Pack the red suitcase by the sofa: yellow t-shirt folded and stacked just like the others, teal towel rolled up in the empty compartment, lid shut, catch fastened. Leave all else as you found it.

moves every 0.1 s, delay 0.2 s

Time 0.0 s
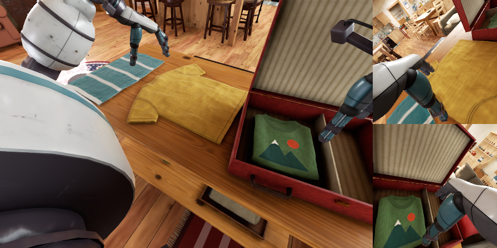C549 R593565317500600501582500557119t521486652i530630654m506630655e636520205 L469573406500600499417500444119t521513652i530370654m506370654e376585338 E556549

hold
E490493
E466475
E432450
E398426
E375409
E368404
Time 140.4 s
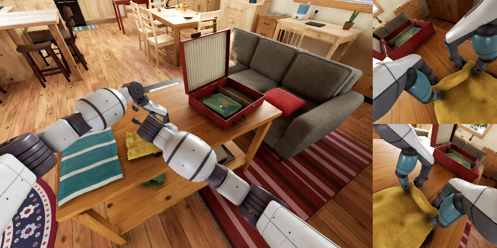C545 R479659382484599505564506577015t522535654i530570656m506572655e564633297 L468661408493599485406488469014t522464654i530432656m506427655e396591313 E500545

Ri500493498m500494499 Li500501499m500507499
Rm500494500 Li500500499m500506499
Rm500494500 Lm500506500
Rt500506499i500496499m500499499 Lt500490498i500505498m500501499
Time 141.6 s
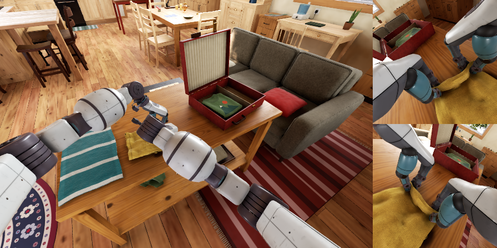C545 R479659382484599505564506577002t522539653i530562655m506561653e564633296 L468661408493599485406488469004t523462654i531438655m505437654e395591312 E500545

R500503499t503536486
R499503499m500489494 L498502500
Re502499502 L498502500m503511494
R499502499t503537486 Lt503461484
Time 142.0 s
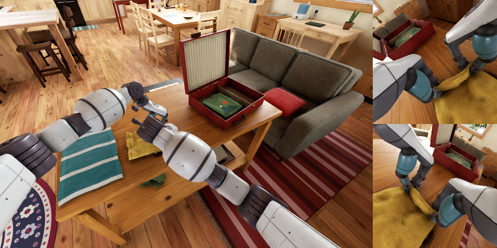C545 R478660382484599505564506577002t522539653i530562655m507561654e563633296 L467661408493599485406488469003t523461654i531438655m504438654e395591312 E500545

hold
R499503498m502489494 L498502500m500512494
R499503498m502488494
L498502500
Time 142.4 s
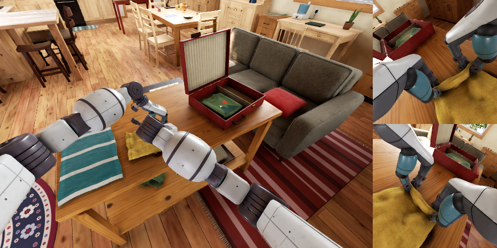C545 R478659382484599505564506577002t522539653i530562655m505561654e564632297 L467660408493599485406488469003t523461654i531438655m507437654e395591312 E500545

R499503498 L498502501
R499503498
R498503498 L497502500
hold
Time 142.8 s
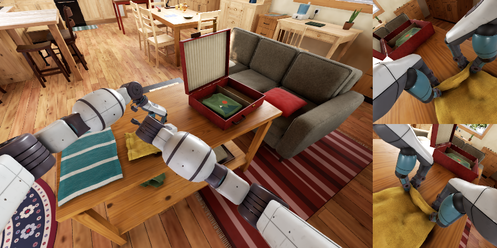C545 R478659381484599505564506577002t522539653i530562655m506561654e564633297 L466660408493599485406488469003t523461654i531438655m504438654e395591312 E500545

R499503498
hold
hold
hold
hold
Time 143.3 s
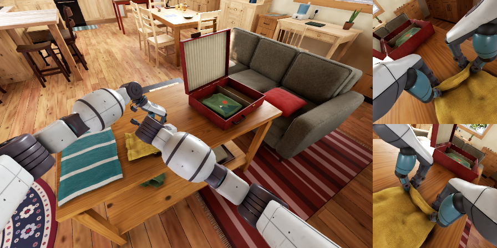C545 R478659381484599505564506577002t522539653i530562655m506561654e563633297 L466660407493599485406488469003t523461654i531438655m504438654e394591312 E500545

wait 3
R500499499499500500500 L499498501
R500495499499500501500 L499494501500500501500
R499489499499500502500 L499488501499500503500
R499484499499500503500 L499483501499500504500
R499479499498500504500t503537485 L499478501499501504500
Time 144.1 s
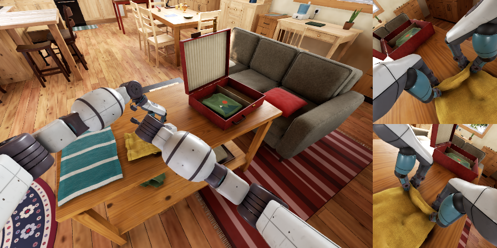C545 R478657380483598504564508576002t522539653i530562655m506561654e563633296 L466658407491598485406487469003t523461654i531438655m504439654e394590312 E500545

R499477499498499504500 L499476500498500504500e498484507
R499476499498499504500e501495506 L498476500498500504500e498483508
R498477499498500504500e500495506 L497476500498500504500
R498477499498500504500e499494506 L496476500498500504500
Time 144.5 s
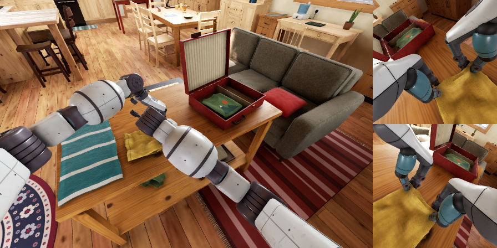C545 R477649380478598502563512576002t522539653i530562655m506561654e563632298 L465651407486598483407482469003t523461654i531438655m504439654e393586314 E500545

R496477499498500504500e502490510 L496475499498500504500
R496476498498500504500e507485516 L495475499498500504500
R495477497498500504500e509482519 L495476499498500504500
R495478497498500504500e510482519 L494477499498500504500
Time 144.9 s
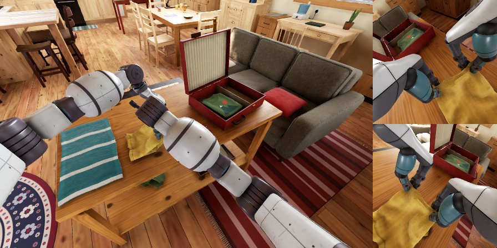C545 R475639380472596500563518576002t522539653i530562655m506561654e564627303 L464640407481596480408475470003t523461654i531438655m504439654e392579316 E500545

R494478498498500504500e509480518 L493477498498500504500
R494477497498499504500e509479518 L493476498499500504500
R494477497498499504500e508479518 L494475498499500504500
R496477497e509478518 L494476498499500503500
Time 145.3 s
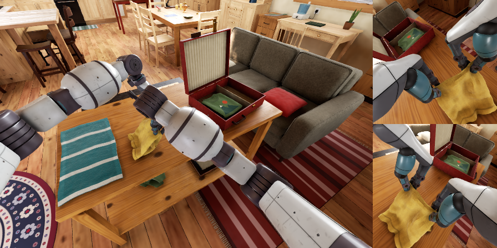C545 R473630379467594498561523576002t522539653i530562655m506561654e567620310 L461631405476595478409470470002t523461654i531438655m504439654e391574317 E500545

R496477498499499502500e508476519 L494476498499499502500
R495476499e508473519 L493476498
R494478498499498501500e507473519 L493476498499499501500
R495476498e507471519 L493475498
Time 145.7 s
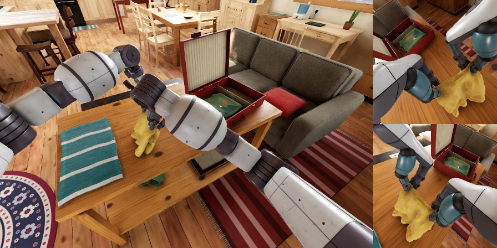C545 R471621378465594497560525576002t522539653i530562655m506561654e570610317 L459622404473594477411467470002t523461654i531438655m504439654e389569318 E500545

R496477498499498500500e507470518 L494476498500499500500
R497476499e507469517 L495475499500498500500
R498476499500498500500e508468517 L496474499500498500500
R501476500500495500500e512466516 L498475499500496499500
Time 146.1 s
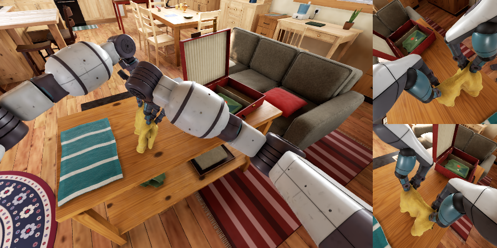C545 R469612377465594496559526577002t522539653i530562655m506561654e573598325 L456613404473594477411467468002t523461654i531438655m504439654e387565317 E500545

R504477502500493499500e516464515 L499476500500493499500
R507476505500491499500e519461513 L500476502501491499500
R508478505500491499500e520462511 L500478502501491499500
R510481506500492499500e521464509 L501481501501493499500
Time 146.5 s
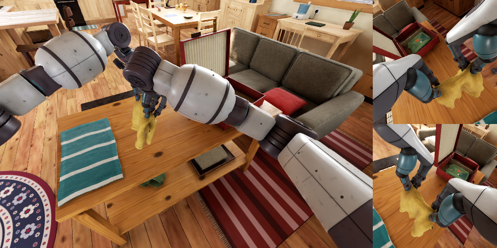C545 R470602377467594494552524582002t523539653i530562655m506560654e578584331 L456603403476594475414468461002t523461654i531438655m504439654e385562317 E500545

R509485505500494499500e519467507 L501484501501494499500
R508490505500496500500e516474504 L501489502500496499500
R506492503500497500500e512481502 L500492502500497499500
R504496502500498500500e507490501
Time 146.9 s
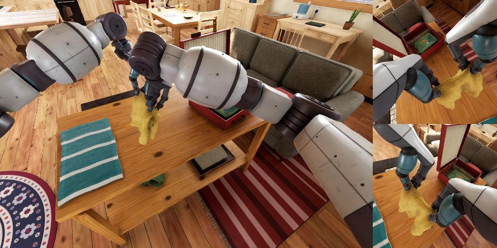C545 R473596380469595491546523586002t523539653i530562655m506560654e585571334 L457597404480594474417470453002t522461654i531438655m504439654e384559316 E500545

hold
hold
hold
hold
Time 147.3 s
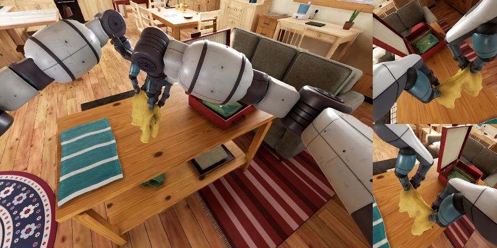C545 R474595380469595491544523587002t523539653i530562655m506560654e587568334 L457596404481595474417470452002t522461654i531438655m504439654e384559316 E500545

L500500500
hold
hold
hold
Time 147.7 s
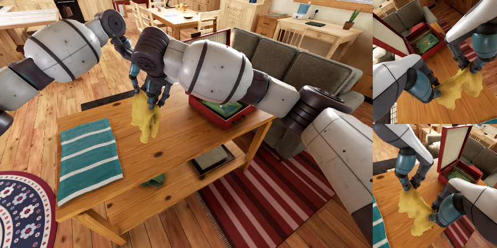C545 R474595380469595491544523587002t523539653i530562655m506560654e587568334 L457596404481595474417470452002t522461654i531438655m504439654e384559316 E500545

hold
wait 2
R502498501501498500500 L500497500501498500500
R505495502501495499500 L501494500501495499500
R509490503502493498500 L501490499502493498500
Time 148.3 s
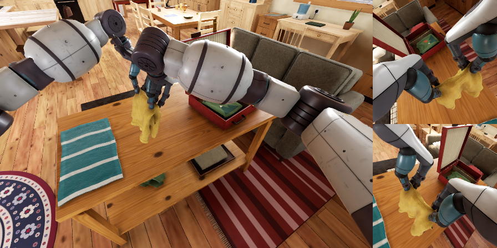C545 R474595380469595491544523587002t523539653i530562655m506560654e587568334 L457596404481595474417470452002t522461654i531438655m504439654e384559316 E500545

R512488504502491498500 L503488497502491498500
R514486505503488498500 L504486496503489498500
R515485505503487497500 L505485496503487497500
R516485506503486497500 L505485496503487497500
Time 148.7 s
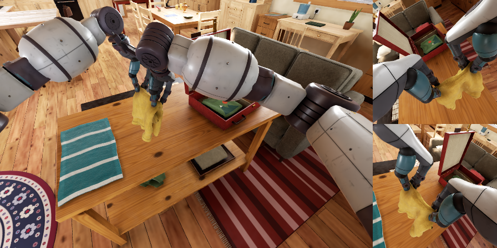C545 R478591381472596490536520591002t523539653i530562655m506560654e592565333 L458592403486596474422473443002t522461654i531438655m504439654e381559314 E500545

R516486506503486497500 L506486496503487497500
R516488506503486498500e521489494 L507488495503487497500
R517489506504487498500 L507489495504486497500
R517491506504487498500 L507490494504486497500
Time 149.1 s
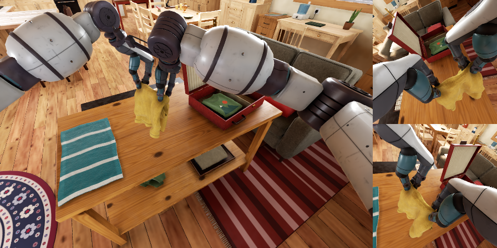C545 R484585384478597490519515597002t524539653i530562655m506560654e599560332 L461586402494597477433479429002t522461654i531438655m504438654e377558311 E500545

R517493506503486498500 L509492494503487498500
R517494506503486499500 L510494494503487498500
R518494507503486499500 L510494494503486499500
R519495506503486499500 L511495493503486499500e495496497
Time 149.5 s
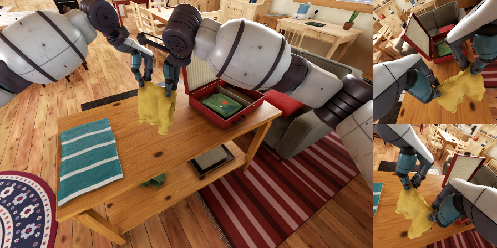C545 R490583386482598490503510599002t524539653i530562655m506560654e605558330 L464583400500598480445484418002t521461654i531438655m504438654e374558309 E500545

R518494506503486500500 L512494493503487499500
R518495506503486500500 L512495493503487499500
R518496506504486500500 L514495492503487499500
R519496506504486499500e520498489 L515496492503486500500
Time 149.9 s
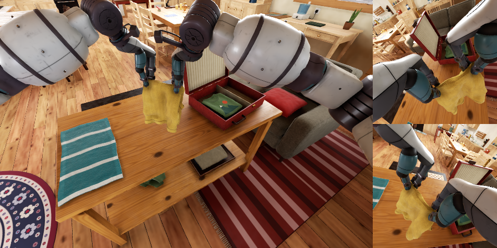C545 R496580388485599491484507599001t524539653i530562655m506560654e613557327 L468581397505599485461488409002t521461654i531438655m504438654e373557308 E500545

R519497506503487499500e519498489 L515497491503486500500
R519496507503487500500e517499489 L516497491503487500500
R519498506503487500500e517502489 L516497491503487499500
R517500506503487500500e515502490 L515498492503488499500
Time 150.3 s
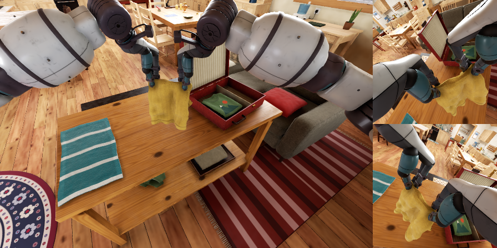C545 R504578391488599493464502593001t525539653i530562655m506560654e621557322 L475579394509599491482493402002t521461653i531438655m504438655e374556309 E500545

R515500505503489500500 L513500493503490499500
R511499504502492500500 L510499495502493500500
R508500503501495499500 L506501495501495500500
L503500498
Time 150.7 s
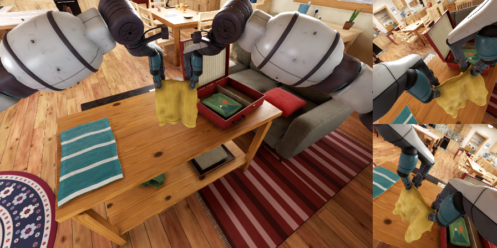C545 R510577393489599496450498586001t525539653i530562655m506559654e626557318 L481578391511599497497497400002t520460653i531438655m504438655e377557312 E500545

R502500501
hold
hold
hold
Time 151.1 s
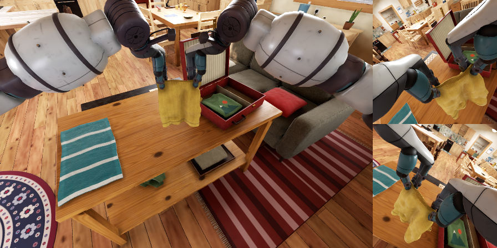C545 R512577393490599496447499585001t525539653i530562655m506559654e627557318 L482578390511599498500498400002t520460653i531438655m504438655e378557312 E500545

hold
B500499501
B501496502
B502493504
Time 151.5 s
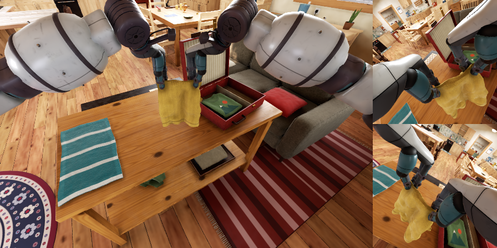C545 R512577393490599496447498585001t525539653i530562655m506559654e627557318 L482578390511599498500498400002t520460653i531438655m504438655e378557312 E500545

B503489506
B503487508
B504484509
B504481511
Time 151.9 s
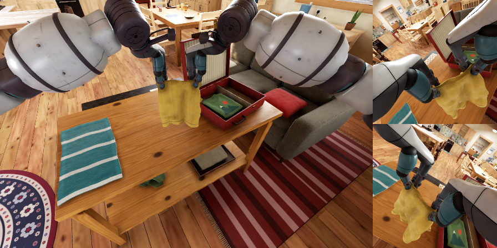C545 R512577393490599496447499585001t525539653i530562655m506559654e627557319 L483578390511599498500498400002t520460653i531438655m504438655e378557312 E500545

B505478512
B506476514
B507474515
B507472517
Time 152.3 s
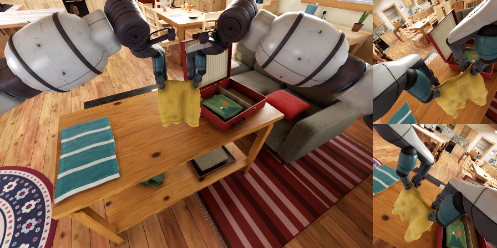C545 R512577393490599496447499585001t525539653i530562655m506559654e628557319 L483578390511599498500498400002t520460653i531438655m504438655e379557312 E500545

B507470518
B508468519
B509465520
B509463521
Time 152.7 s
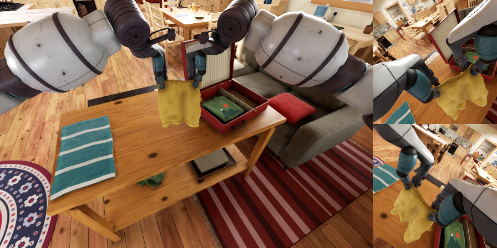C545 R512578393490599495447499585001t525539653i530562655m506559654e627557318 L483578390511599498500498400002t520460653i531438655m504438655e378557312 E500545

B509462522
B510461522
B510460523
B511459524
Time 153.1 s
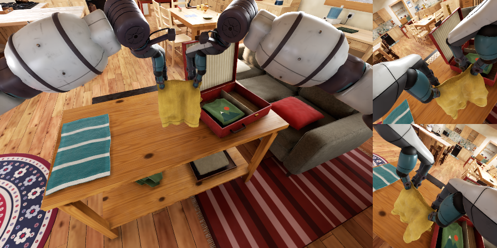C545 R512578393490599496447499585001t525539654i530562655m506559654e628557319 L482578390511599498500498400002t520460653i531438655m504438655e379557312 E500545

B511458525
B511457525
B511457525
B511457525
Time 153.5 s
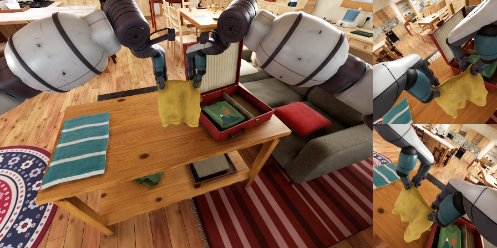C545 R512577393490599496447499585001t525539654i530562655m506559654e627557318 L482578390511599498500498400002t520460653i531438655m504438655e378557312 E500545

B511457525
B511457525
L499500500 B511457525
B511457525
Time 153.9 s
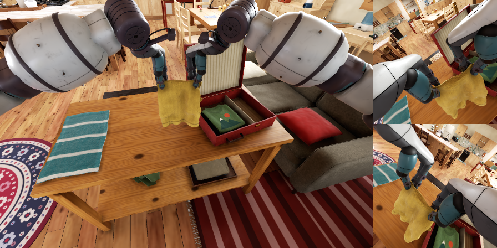C545 R512577393490599496447499585001t525539654i530562655m506559654e628557320 L482578390511599498500498400002t520460653i531438655m504438655e379557312 E500545

B510458525
B510459524
B510461523
B510462522
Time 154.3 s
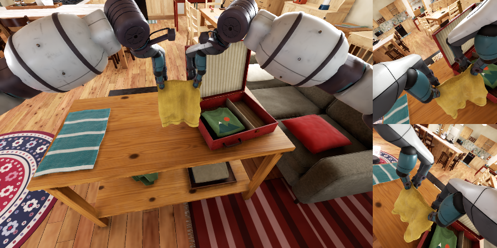C545 R512578393490599495447499585001t525539654i530562655m506559654e628557319 L482578390511599498500498400002t520460653i531438655m504438655e379557312 E500545

B509463521
B509465520
B508467519
B508469519
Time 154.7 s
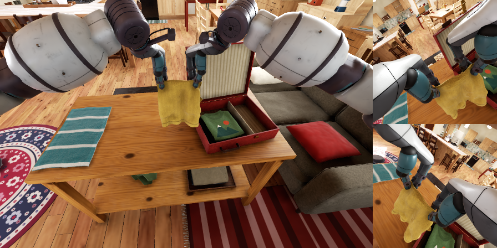C545 R512577393490599496447499585001t526539654i530562655m506559654e627557318 L482578390511599498500498400002t520460653i531438655m504438655e378557312 E500545

B507470518
B507472516
B506475514
B506478512
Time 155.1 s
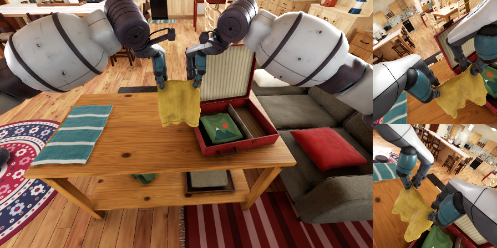C545 R512577393490599496447499585001t526539654i530562655m506559654e627557318 L482578390511599498500498400002t520460653i531438655m504438655e378557312 E500545

B505481511
B504483510
B503486509
B503488507
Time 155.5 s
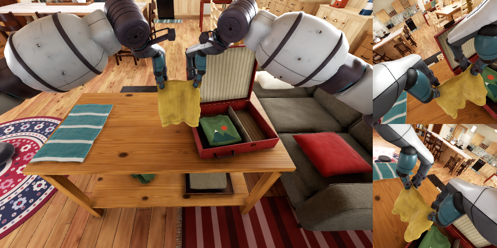C545 R512577393490599496447498585001t526539654i530562655m506559654e627557319 L482578390511599498500498400002t519460653i531438655m504438655e378557312 E500545

B502491505
B501494503
hold
hold
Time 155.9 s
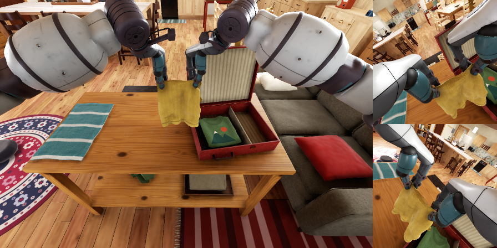C545 R512577393490599496447498585001t526539654i530562655m506559654e627557318 L482578390511599498500498400002t519460653i531438655m504438655e378557312 E500545

hold
L499500500
hold
hold
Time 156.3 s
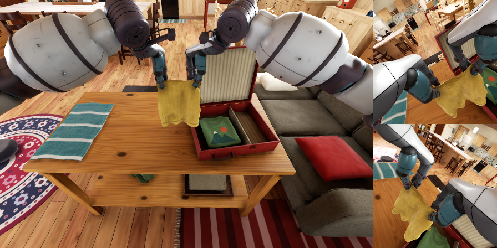C545 R512577393490599496447498585001t526539654i530562655m506559654e627557318 L482578390511599498500498400002t519460653i531438655m504438655e378557312 E500545

hold
R500500500
hold
hold
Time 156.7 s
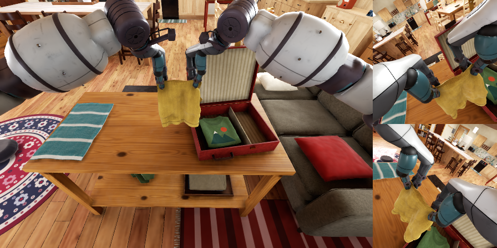C545 R512578393490599496447499585001t526539654i530562655m506559654e627557318 L482578390511599498500498400002t519460653i531438655m504438655e378557312 E500545

L500500500
hold
hold
hold
hold
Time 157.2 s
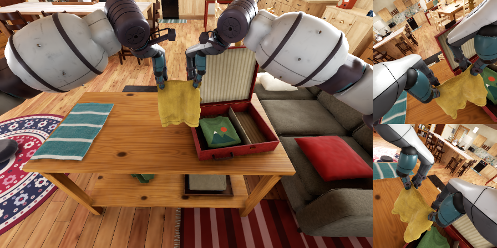C545 R512578393490599496447499585001t526539654i530562655m506559654e627557318 L483578390511599498500498400002t519460653i531438655m504438655e378557312 E500545

hold
R503500502 L503500501
R507500504 L507500503
R513500507 L512500506500499500500
R516500509501499500500 L515500508
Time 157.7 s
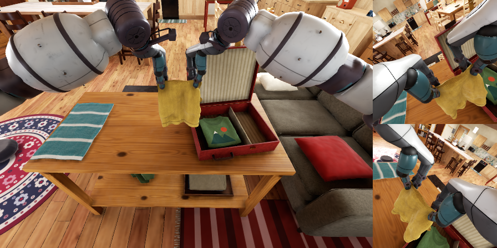C545 R513577394490599496447499585001t526539654i530562655m506559654e627557318 L484579391511599498500498400002t519460653i531438655m504438655e379557313 E500545

R519500511 L518500510501499500500
R520501512501498500500 L520499511501499500500
R521501513 L520499512501498500500
R521501513500498500500 L520500512
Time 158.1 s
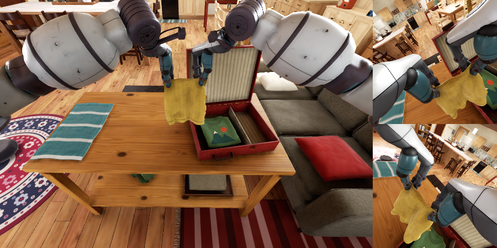C545 R518577397490599496447498584001t526539654i530562655m506559654e629557316 L489579394511599498501498400002t519460653i531438655m504438655e383557316 E500545

R521500514 L519501512501499500500
R520500514501499500500 L519500512502499500500e518496511
R519501515501499500500 L519500513
R519501515501498500500 L518500513501498500500
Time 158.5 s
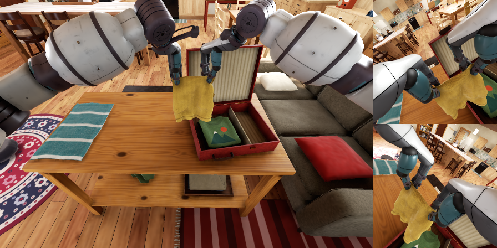C545 R527578403490599497444497583001t526539654i530562655m506559654e632558314 L498579399511599499503499400002t519460653i531438655m504438655e393557323 E500545

R520501515 L518501514501498500500
R519501515501499500500e505496497 L518501515
R518501516501499500500e503497498 L518501515501499500500
R518500517501498500500 L517501515501498500500
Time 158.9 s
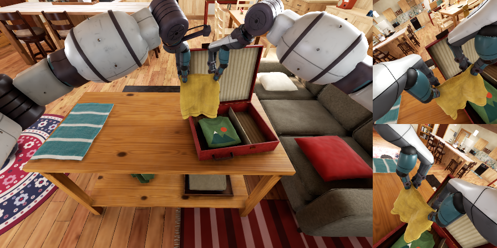C545 R535578409490599497443497582001t526539654i530562655m506559654e634558313 L506579405511599500505500400002t519460653i531438655m504438655e401557327 E500545

R517501516501498500500t500537485 L517500515502498500500
R517502517 L517502515
R517503517502499500500 L516502516502499500500
R516503518 L515503517
